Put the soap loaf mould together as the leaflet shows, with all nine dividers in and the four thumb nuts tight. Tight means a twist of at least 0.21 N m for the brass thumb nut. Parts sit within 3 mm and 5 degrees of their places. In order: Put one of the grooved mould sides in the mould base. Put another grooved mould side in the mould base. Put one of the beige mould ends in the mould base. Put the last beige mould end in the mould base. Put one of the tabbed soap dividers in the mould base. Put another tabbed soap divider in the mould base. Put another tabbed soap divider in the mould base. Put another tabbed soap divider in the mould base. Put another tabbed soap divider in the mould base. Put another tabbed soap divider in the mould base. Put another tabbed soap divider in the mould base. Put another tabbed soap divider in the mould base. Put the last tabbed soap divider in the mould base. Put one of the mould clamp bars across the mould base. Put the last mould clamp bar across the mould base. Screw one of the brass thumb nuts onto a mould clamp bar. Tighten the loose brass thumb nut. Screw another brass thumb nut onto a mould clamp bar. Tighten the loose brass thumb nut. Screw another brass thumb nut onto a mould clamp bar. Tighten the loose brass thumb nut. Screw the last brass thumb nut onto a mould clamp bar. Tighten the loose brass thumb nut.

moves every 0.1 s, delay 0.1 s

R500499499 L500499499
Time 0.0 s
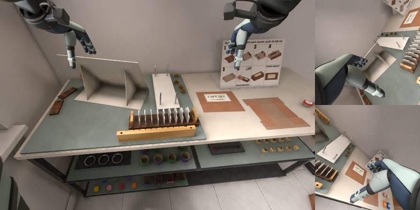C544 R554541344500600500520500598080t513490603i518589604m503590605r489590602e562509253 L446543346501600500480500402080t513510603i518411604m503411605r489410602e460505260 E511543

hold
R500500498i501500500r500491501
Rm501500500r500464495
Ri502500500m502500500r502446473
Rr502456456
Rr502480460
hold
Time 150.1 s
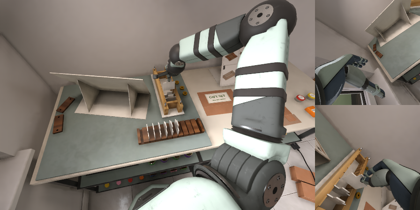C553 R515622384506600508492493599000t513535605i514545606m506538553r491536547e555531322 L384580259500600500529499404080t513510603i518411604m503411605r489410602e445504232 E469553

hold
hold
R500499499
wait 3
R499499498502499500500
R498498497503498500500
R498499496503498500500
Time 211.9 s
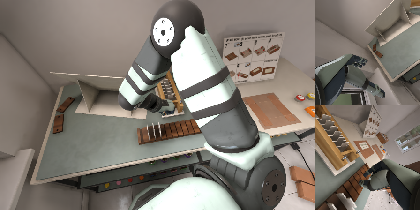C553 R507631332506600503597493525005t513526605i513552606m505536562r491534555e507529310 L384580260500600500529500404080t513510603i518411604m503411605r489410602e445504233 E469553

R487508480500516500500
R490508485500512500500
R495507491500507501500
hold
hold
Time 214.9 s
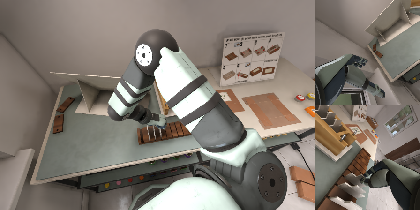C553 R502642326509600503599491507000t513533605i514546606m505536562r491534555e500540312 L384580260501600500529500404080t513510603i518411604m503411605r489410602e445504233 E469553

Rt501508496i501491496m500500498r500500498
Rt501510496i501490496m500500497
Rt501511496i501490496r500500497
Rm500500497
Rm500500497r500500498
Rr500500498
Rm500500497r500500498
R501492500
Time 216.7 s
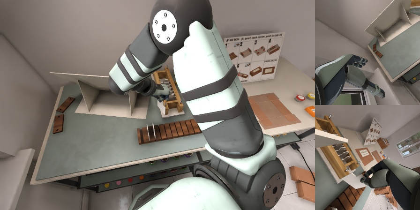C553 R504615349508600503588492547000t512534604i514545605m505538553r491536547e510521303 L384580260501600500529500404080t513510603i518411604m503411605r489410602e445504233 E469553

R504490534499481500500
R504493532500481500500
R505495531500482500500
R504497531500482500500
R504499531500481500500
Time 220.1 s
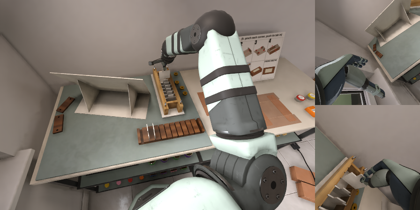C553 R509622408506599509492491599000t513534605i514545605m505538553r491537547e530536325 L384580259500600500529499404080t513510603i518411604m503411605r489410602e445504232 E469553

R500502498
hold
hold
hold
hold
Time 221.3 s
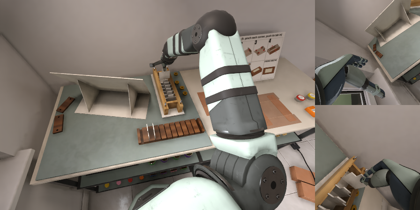C553 R509624408506599510488491599000t513534605i514545605m505538553r491537547e531536325 L384580259500600500529500404080t513510603i518411604m503411605r489410602e445504232 E469553

R499502499
R499502499
R500503499
R500503499
R501502498
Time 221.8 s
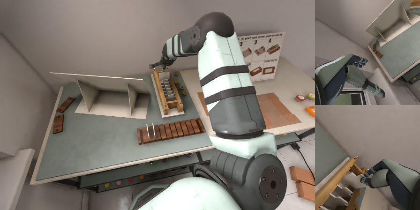C553 R509626408507599510488491599000t513534604i514545605m505538553r491537547e530538326 L384580259500600500529499404080t513510603i518411604m503411605r489410602e445504232 E469553

hold
R501499499
hold
hold
hold
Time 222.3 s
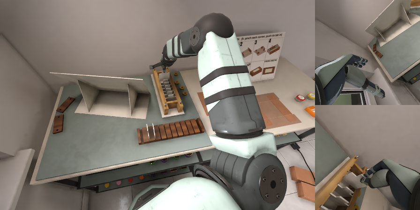C553 R509626408506599510488491599000t513534604i514545605m505538553r491537547e530538326 L384580259500600500529500404080t513510603i518411604m503411605r489410602e445504232 E469553

R501507499500500501500
R502515499500500502500
R502519499499500503500
R502519500499501503500
R502519500
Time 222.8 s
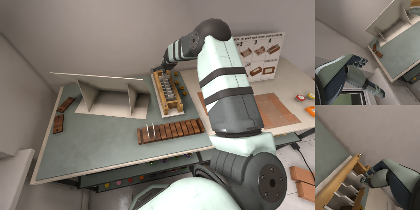C553 R509634408503600509489492599000t513534604i514545605m505538553r491537547e531543328 L384580259500600500529499404080t513510603i518411604m503411605r489410602e445504232 E469553

R502517499500500502500
R502512498
R501506499500500501500
hold
hold
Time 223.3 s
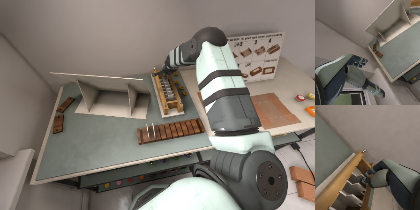C553 R510640409501600509489492599000t513534604i514545605m505538553r491537547e532547330 L384580259500600500529500404080t513510603i518411604m503411605r489410602e445503232 E469553

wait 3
Rt501505498i501495498
Rt499500500i500499500
Rt500499500i500501500
hold
Rt501499500i500501500
Ri500501500
Rt500495500i499505500
Rt500495500i499506500m500501503r500499504
Rm500499506
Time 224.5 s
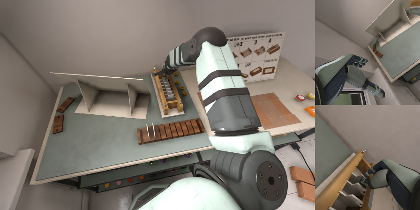C553 R510640409501600508489492599001t513530605i513548606m505538553r491536547e532547330 L384580259500600500529499404080t513510603i518411604m503411605r489410602e445504232 E469553

Rm500499504r500499504
Rm500499505r500499504
Rm500499503r500499504
Rm500499503r500499504
Rm500500502
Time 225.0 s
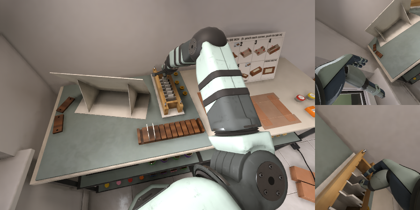C553 R510640409501600509489492599005t513527605i513553606m505536560r492534554e532547330 L384580259500600500529500404080t513510603i518411604m503411605r489410602e445504232 E469553

hold
hold
R500491498
R500478496
R500469491500504500500
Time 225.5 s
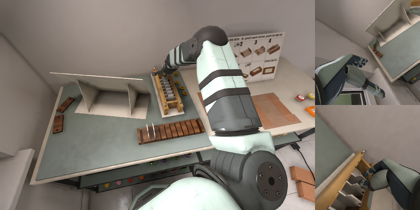C553 R510634408501600509490492599005t513527605i513553606m505536562r492534556e533543329 L384580259500600500529499404080t513510603i518411604m503411605r489410602e445503232 E469553

R500470484500510500500
R500474478499515500500
R500478474499518500500
R500482472499519500500
R500483472500520500500
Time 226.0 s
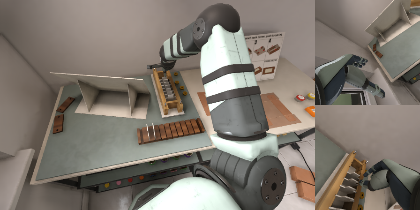C553 R510623397502600507515492599005t513527605i513553606m505536562r492534556e529531321 L384580259500600500529499404080t513510603i518411604m503411605r489410602e445504232 E469553

R500484472500520500500
R500484471499519500500
R500485471499519500500
R500485471499519500500
R499486471500519500500
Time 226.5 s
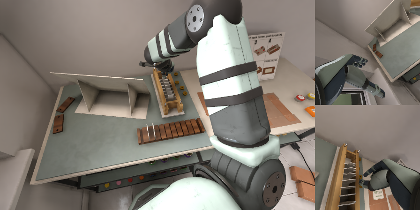C553 R510614381504600506552493585005t513527605i513553606m505536562r492534556e523523313 L384580259500600500529499404080t513510603i518411604m503411605r489410602e445504232 E469553

R498487470500520500500
R498488470499520500500
R498489470499519500500
R497490466500519500500
R495492458500519500500
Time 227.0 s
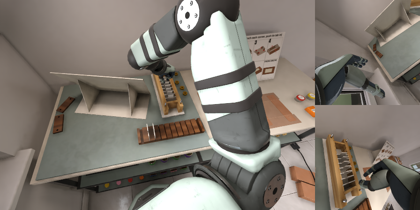C553 R508609364505600505578494562005t513527605i513553606m505536562r492534556e518519306 L384580259500600500529499404080t513510603i518411604m503411605r489410602e445504232 E469553

R492496453499519500500
R490501451499519500500
R487510452499520500500
R485518456500519500500
R484525458500519500500
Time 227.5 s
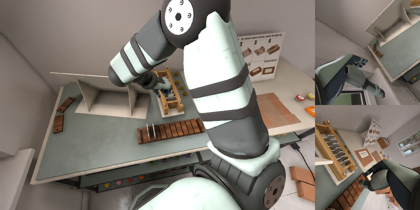C553 R502612342505600503594494534005t513527605i513553606m505536562r492534556e511520302 L383580260500600500529500404080t513510603i518411604m503411605r489410602e445504233 E469553

R484527460499519500500
R486531464499517500500
R489537470500514500500
R493537480500509500500
R497532489
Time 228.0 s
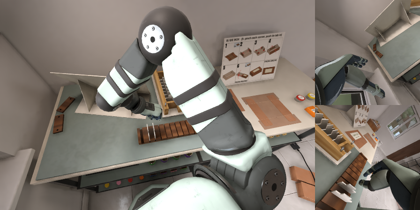C553 R496630325506600502600494508005t513527605i513553606m505536562r492534556e502532308 L384580260501600500529500404080t513510603i518411604m503411605r489410602e445504233 E469553

R499520496500501501500
R501508498
hold
hold
hold
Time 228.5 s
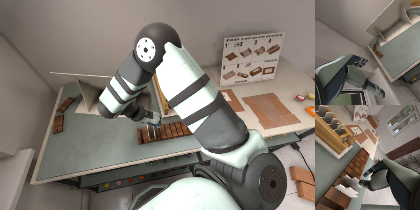C553 R495635324505600502600495507005t513527605i513553606m505536562r492534556e500536310 L384580259501600500529500404080t513510603i518411604m503411605r489410602e445504233 E469553

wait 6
R502500500
hold
R502500500
hold
hold
R500506499500500499500
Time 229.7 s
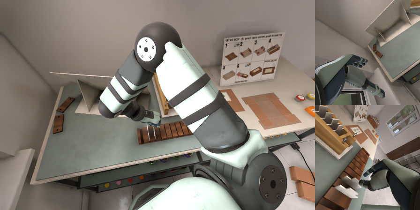C553 R495635324505600502600495507005t513527605i513553606m505536562r492534556e501536310 L384580260501600500529500404080t513510603i518411604m503411605r489410602e445504233 E469553

R499512499501500497500
R500515499
R500513500
R501509500
R501505499
